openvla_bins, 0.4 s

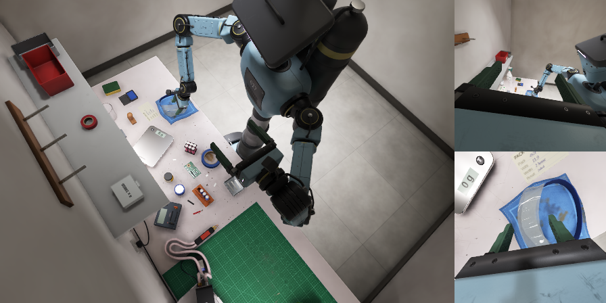R -304 -262 1614, -47 37 80, -31 -92 25, 72. L 17 -39 688, -60 -72 34, 79 -50 35, 110. Camera 2213, 8 -40 -91

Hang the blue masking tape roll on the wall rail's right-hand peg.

143 124 93 125 120 115 168 128 128 128 128 128 128 255
